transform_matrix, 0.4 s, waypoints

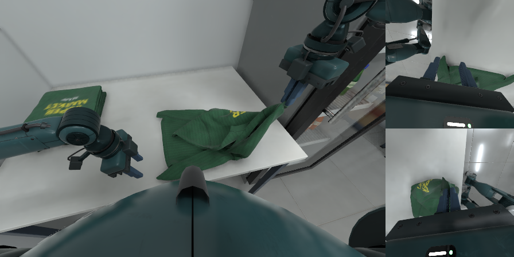R 422 -263 1053, 0 0 -100, -90 -43 1, 4. L 304 169 888, 5 -25 -97, 98 22 -1, 47. Base. Head 0 50. Camera 106 0 1306, 64 0 -77, 0 -100 0
right matrix: 0.433 -0.902 -0.004 0.422 -0.902 -0.433 -0.005 -0.263 0.003 0.005 -1.000 1.053; gripper: 0.004
left matrix: -0.216 0.975 0.049 0.304 0.941 0.221 -0.254 0.169 -0.259 -0.009 -0.966 0.888; gripper: 0.047
base: 0.000 0.000 0.000
head: -0.001 0.873

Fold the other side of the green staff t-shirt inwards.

right matrix: 0.432 -0.902 -0.004 0.422 -0.902 -0.432 -0.004 -0.264 0.002 0.005 -1.000 1.054; gripper: 0.007
left matrix: -0.245 0.969 0.024 0.304 0.965 0.246 -0.092 0.129 -0.095 0.000 -0.995 0.872
